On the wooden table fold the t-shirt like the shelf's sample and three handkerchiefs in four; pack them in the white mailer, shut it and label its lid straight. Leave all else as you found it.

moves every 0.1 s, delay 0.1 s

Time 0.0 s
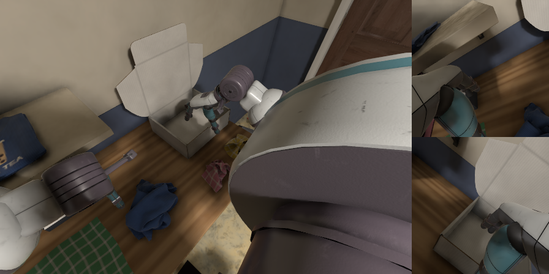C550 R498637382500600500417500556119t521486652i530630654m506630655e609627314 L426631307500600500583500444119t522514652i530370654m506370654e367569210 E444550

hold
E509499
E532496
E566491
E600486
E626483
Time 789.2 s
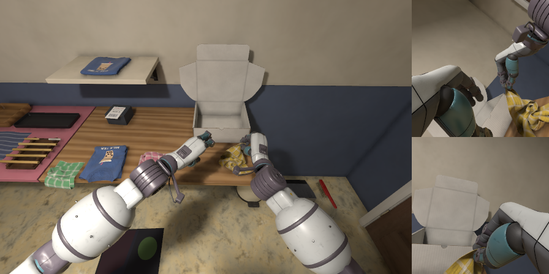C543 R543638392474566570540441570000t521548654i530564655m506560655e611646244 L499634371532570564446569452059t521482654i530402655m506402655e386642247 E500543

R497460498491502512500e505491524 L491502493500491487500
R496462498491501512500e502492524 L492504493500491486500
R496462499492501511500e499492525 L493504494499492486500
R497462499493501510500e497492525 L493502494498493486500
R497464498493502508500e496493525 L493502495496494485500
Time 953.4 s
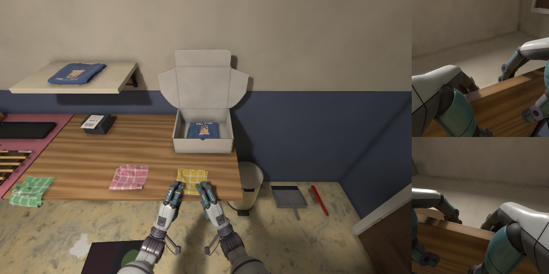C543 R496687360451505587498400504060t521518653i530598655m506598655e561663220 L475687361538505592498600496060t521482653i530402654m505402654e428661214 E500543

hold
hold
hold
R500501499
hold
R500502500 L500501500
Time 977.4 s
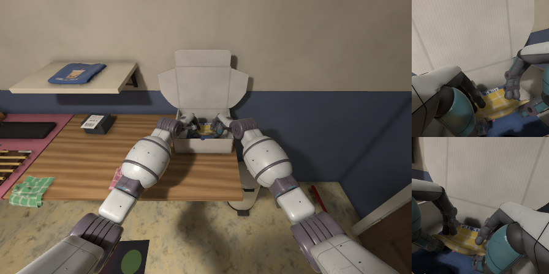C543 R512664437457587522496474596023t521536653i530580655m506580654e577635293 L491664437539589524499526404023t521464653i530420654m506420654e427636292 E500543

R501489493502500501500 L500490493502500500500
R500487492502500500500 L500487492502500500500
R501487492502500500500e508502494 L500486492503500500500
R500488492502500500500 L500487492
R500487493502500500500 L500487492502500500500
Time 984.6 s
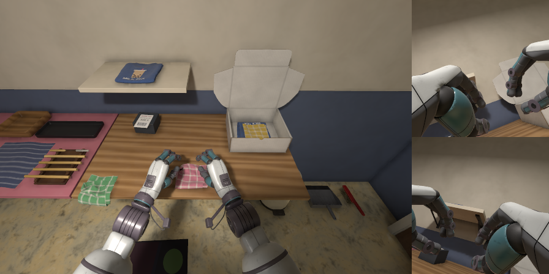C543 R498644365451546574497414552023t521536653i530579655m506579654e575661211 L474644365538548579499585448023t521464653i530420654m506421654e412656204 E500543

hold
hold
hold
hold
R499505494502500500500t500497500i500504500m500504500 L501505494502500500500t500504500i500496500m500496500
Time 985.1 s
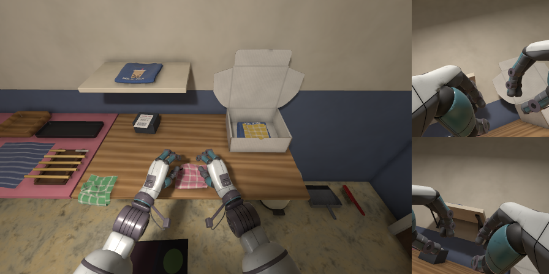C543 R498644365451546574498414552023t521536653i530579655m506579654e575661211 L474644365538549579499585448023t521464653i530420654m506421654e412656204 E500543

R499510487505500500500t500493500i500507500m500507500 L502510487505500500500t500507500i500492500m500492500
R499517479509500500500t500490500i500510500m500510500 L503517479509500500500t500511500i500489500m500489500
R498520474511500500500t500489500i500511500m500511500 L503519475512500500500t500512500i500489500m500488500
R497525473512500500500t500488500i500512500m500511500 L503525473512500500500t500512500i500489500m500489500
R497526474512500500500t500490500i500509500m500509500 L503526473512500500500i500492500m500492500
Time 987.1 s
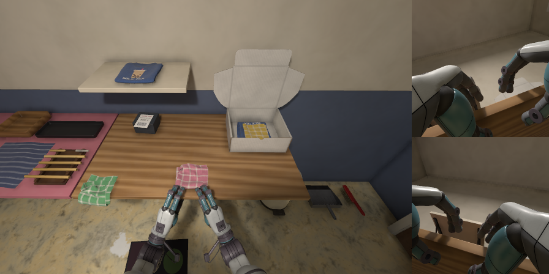C543 R496683357452505587498400504060t521518653i530598655m506598654e564663217 L475683356538505592498600496059t521482653i530402654m506402654e427661210 E500543

R500507516 L500507516
R500505507500500500500 L500505507
hold
hold
hold
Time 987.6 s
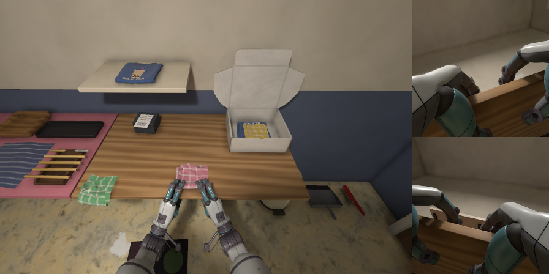C543 R496685363451505587498400504060t521518653i530598655m506598654e562663222 L475685362538505592498600495059t521482653i530402654m506402654e427661215 E500543

hold
hold
L501501500
R501501501 L501501501
hold
hold
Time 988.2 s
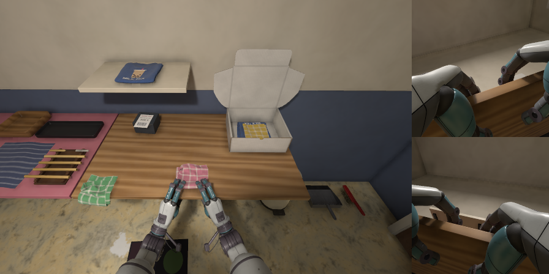C543 R497685363452505587498400504060t521518653i530598655m506598654e562663222 L476685363538505592498600495059t521482653i530402654m506402654e428661215 E500543

hold
R500501500 L500501500
R500502499 L500503499
R499503499 L500504499
R499504499 L500505499
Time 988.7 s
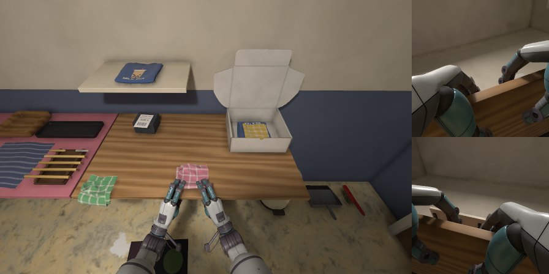C543 R496686362452505587498400504060t521518653i530598655m506598654e562663222 L476686362538505592498600495059t521482653i530402654m506402654e428661215 E500543

R500505500 L500505500
R500505500 L500506500
R500504500 L500505500
R500503499 L500504499
R500502499
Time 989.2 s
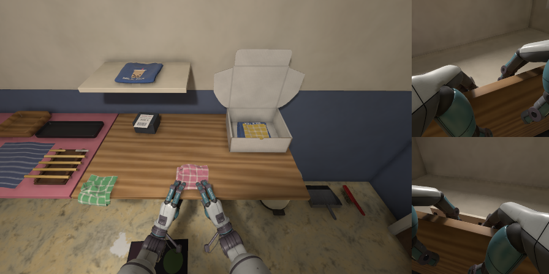C543 R496688362452505587498400504060t521518653i530599655m506598654e562663223 L476688362538505592498600495060t521482653i530401654m506402654e429661216 E500543

Ri500498500
hold
hold
Ri499497500 Li500502500
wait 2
R500501499 L500500499
R500501497i500497500 L500500498m500502500
R500500495 L500500496i500503500
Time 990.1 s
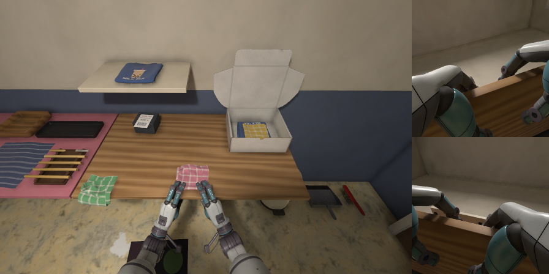C543 R496688362452505587498400504061t521518653i529599655m506599654e562663222 L476689362538505592498600495061t521482653i530401654m506401654e428661216 E500543

R500500494500499500500 L500500494
R500500494i501496499 L500500493
R501501494 L500500493
R500501493 L500501494
R500501493 L500501494
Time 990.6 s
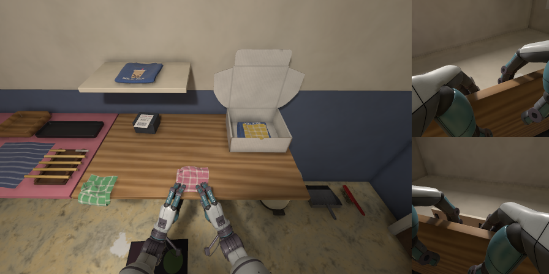C543 R496688359451505587498400504060t521518653i530598654m506599654e563663220 L476688359538505592498600495060t521482653i530402655m506402655e428661213 E500543

R500501493 L500501493
R501500493 L500501493
R501500493i500497500 L500500493i500503500
R500501494 L500500494
R500501494 L500501493m500502499
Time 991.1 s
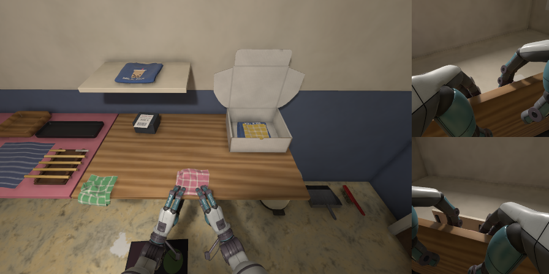C543 R496688356451505587498400504060t521518653i530598654m506599654e563663217 L476688355538505592498600495060t521482653i530402655m506401655e428661209 E500543

R500501493 L500501493
R501501493 L500501493
R501500493 L500500494i500503500
R501500494i499496500 L500500494
R500499495 L500499495
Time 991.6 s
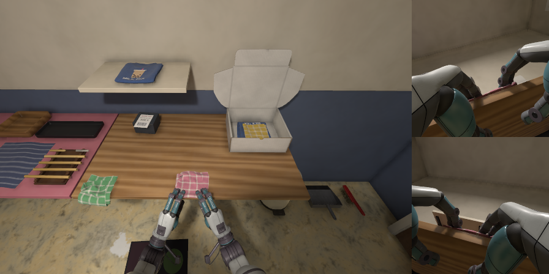C543 R497688352451505587498400504060t521518653i530598654m506599654e564663213 L476688352538505592498600495060t521482653i530402655m506402654e427661206 E500543

R500497498 L500497497
R500495500 L500495500
R500494501i500498500 L500494502m500500501
R500494502i500501500 L500494502i500499500m500499501
R500496503i501503500 L500495503i500498500
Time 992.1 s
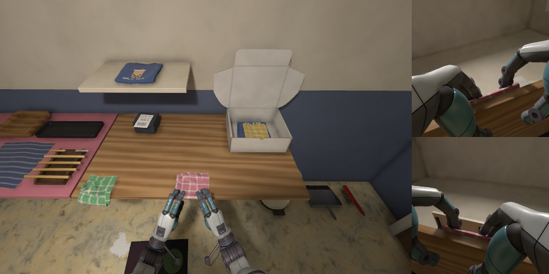C543 R497686351451505587498400504059t521518653i529595654m506598654e565662212 L476686351538505592498600495058t521482653i530404655m506403654e427660205 E500543

R500497504 L500497504m500499500
R500499506 L500498506
R500499507i500501500 L500500506
R500499507 L500500507
R500500506 L500500506
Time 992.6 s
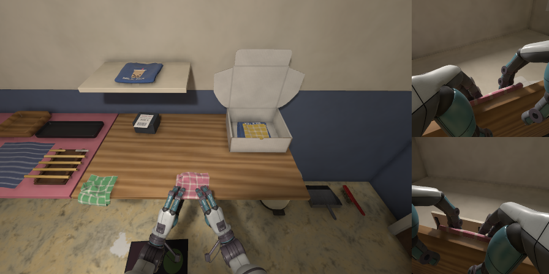C543 R497685354451505587498400504060t521518653i530598654m506598654e564663214 L476685354538505592498600495060t521482653i530402655m506402655e427661207 E500543

R500502505 L500501505
R500503503 L500503504
R500505502 L500505503
R500506502 L500506501
R500507501499500500500 L500507500
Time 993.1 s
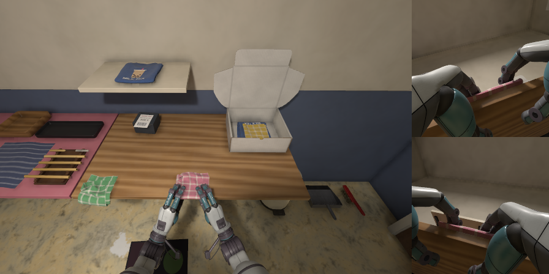C543 R497686356451505587498400504060t521518653i530598654m506598654e564663217 L476687356538505592498600495060t521482653i530402655m506402655e427661210 E500543

R500506500 L500506501
R500504498 L500504499
R500502496 L500502496
R500501494 L500501494
R500500493 L500501493
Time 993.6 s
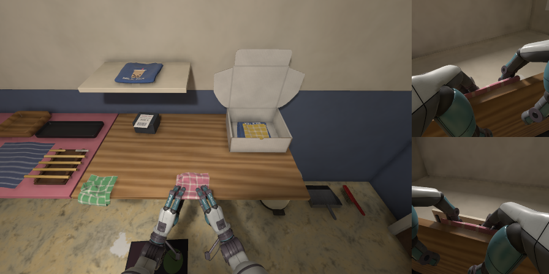C543 R497688355451505587498400505061t521518653i530599655m506599655e564663216 L476689355538505592498600495060t521482653i530401655m506401655e428661209 E500543

R500500493 L500501493
R500500494 L500500493
R500500494 L500500494
R500500494 L500500494
R500501495 L500500495m500501499
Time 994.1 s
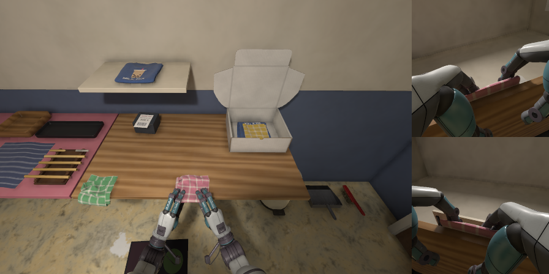C543 R497688352451506587498400505061t521518653i530599655m506599655e564663213 L476689352538505592498600495061t521482653i530401655m506401655e427661206 E500543

R500501496m500499500 L500500496i500502499
hold
R500500499 L500501499m500501500
Rm501498500
Ri500499500
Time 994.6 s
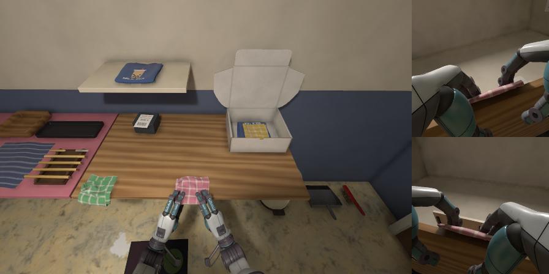C543 R497688351451505587498400505060t521518653i530599655m506599655e564663212 L476689351538505592498600495060t521482653i530401654m506401654e427660205 E500543

hold
L500500500i500502500
R500498500 L500498500
R500496499 L500496499i500502501m500501501
R500493497501500500500m499499499 L500493497
R500492495m499500500 L500492495i500500501e493498494
R500493493m499501500 L500492493i500499500e492497493
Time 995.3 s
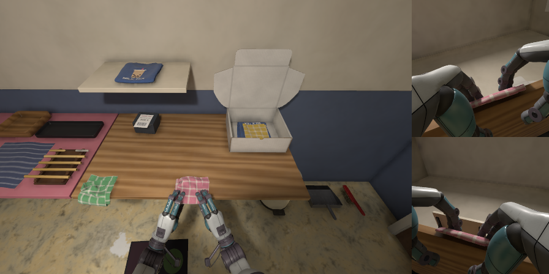C543 R497686350451505587498400504059t521518653i530598655m506597654e565662210 L476687350538505592498600495059t521482653i530403655m506402655e426660203 E500543

R500494491 L500494491501500500500m500499499e495497491
R500495490500501500500m500501500 L501495489e498498490
R500496490 L501496489e498498489
R500495493 L500494493
R500495495 L499495496
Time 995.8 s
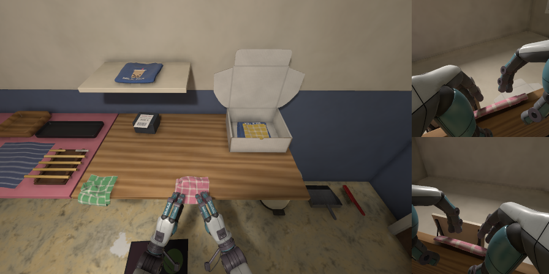C543 R497683345452505587497400504060t521518653i530598655m506598654e566662205 L476684345538505592498600496060t521482653i530402655m506401654e424659199 E500543

L500498498
hold
hold
R500500500
Rt500502500i500498500m500498500 Lt500498500i500502499m500501500
R500499500t500505500i500495500m500495500 L499500500t500495500i500505499m500505500
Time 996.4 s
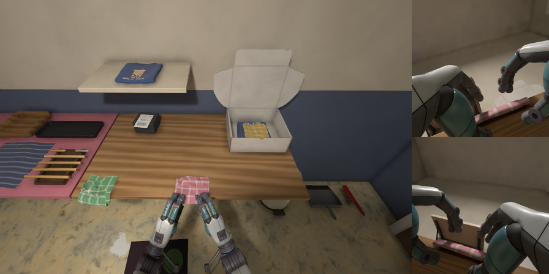C543 R497682344452505587498400504060t521518653i530598655m506598654e566662204 L476683344538504592498600496060t521482653i530402655m506401654e424659198 E500543

R500498500500499500500 L499499500499500500500i500505500
R500497500t500505500i500495500m500495500 L499498500t500496500i500504500m500504500
Rt500504500i500495500m500495500 L500498500t500497500i500504500m500504500
R500498500t500504500i500495500m500495500 L500498500t500497500i500504500m500504500
Rt500504500i500495500m500495500 Lt500497500i500504500m500504500
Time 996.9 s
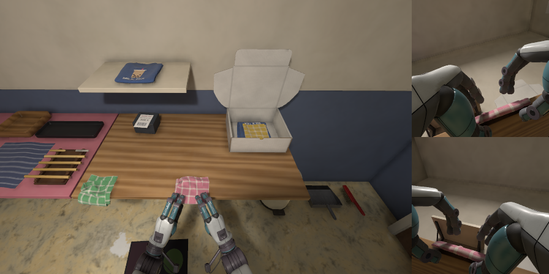C543 R497681344451505587498400504045t521525653i530590655m506590654e567662204 L476682344538505592498600495047t521476653i530409654m506408654e423658197 E500543

R500498500t500504500i500495500m500495500 L500498500t500497500i500503500m500504500
R500498500t500504500i500495500m500495500 Lt500496500i500504500m500504500
R500498500t500505500i500495500m500495500 L500498500i500504500m500504500
R500498500t500505500i500495500m500495500 L500498500t500496500m500504500
Rt500505500i500495500m500495500 L500498500t500497500i500504500m500504500
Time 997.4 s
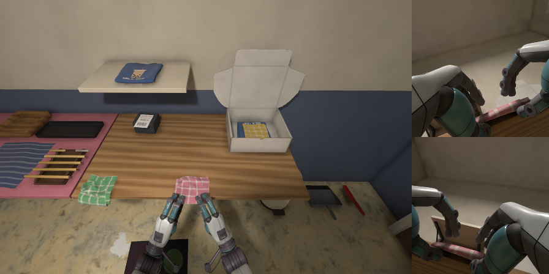C543 R497680344451505587498400504031t521531653i530582655m506583654e567661204 L476681344538505592498600495037t522472653i530415654m506414654e423658197 E500543

R500498500t500505500i500495500m500495500 L500498500t500496500i500504500m500504500
R500498500t500505500i500495500m500495500 L500498500t500496500m500504500
R500498500t500505500i500495500m500495500 L500498500t500496500i500504500m500504500
R500498500t500505500i500495500m500495500 L500498500t500496500i500504500m500504500
R500498500t500505500i500495500m500495500 L500498500t500496500m500504500
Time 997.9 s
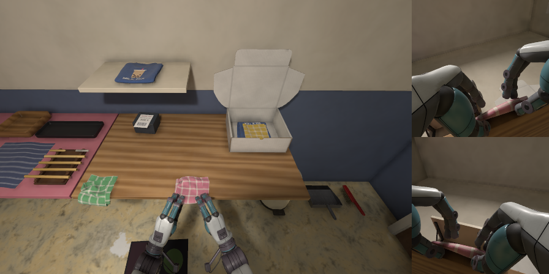C543 R497679344451505587498400504017t522538654i530575655m506575655e567661203 L476680344538505592498600495025t522466653i530421654m506420654e423658196 E500543

R500498500t500505500i500495500m500495500 L500498500t499496500i500504500m500504500
R500498500t500506500i500495500m500495500 L500499500t499496500i500504500m500504500
R500498500t500506500i500494500m500495500 L500498500t500496500i500504500m500504500
R500498500t499506500i500494500m500495500 Lt500496500i500504500m500504500
Rt499506500i500494500m500494500 Lt500496500i500504500m500504500
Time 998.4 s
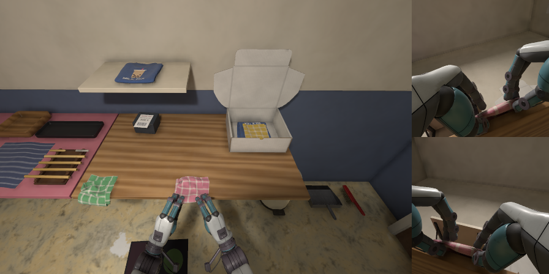C543 R497678344451505587498400504002t522545654i530567655m506568655e567661203 L476679344538505592498600495014t521460653i530426654m506426654e423658196 E500543

Rt499507499i500493499m500494499 Lt500496500i500504500m500504500
Rt500508499m500494499 Lt500496500i500504500m500504500
Rt500508498m500497499 Lt500496500i500504500m500504500
Rt501514496i499491497m501495498 Lt500496500i500504500m500505500
Rt501520493i499487495m501493496 Lt500496500i500505500m500505500
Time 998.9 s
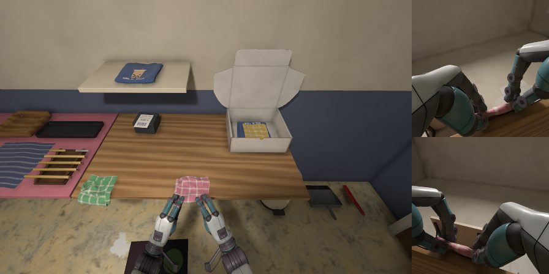C543 R497678344451505587498400504000t522545655i530565656m505565656e567661203 L476679344538505592498600495003t522455653i530432655m506432654e423658196 E500543

Rt501521493i499486495m501492496 Lt500495500i500505500m500505500
Lt500494500i500506500m500505500
Lt500497499i500506499m500502500
Lt500491497i500507497m500503498
Lt501484495i499512496m500506497
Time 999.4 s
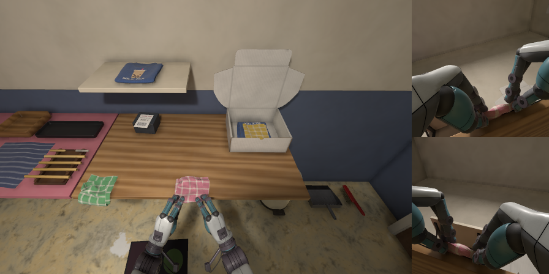C543 R497678344451505587498400504000t522545655i530564655m506565656e567661203 L476679344538505592498600495000t521456654i530435656m506436655e423658196 E500543

Lt502479494i499513495m500507497
hold
hold
hold
R500495502497500500500 L500494502497500500500
R500489504493501500500 L500488504494500500500
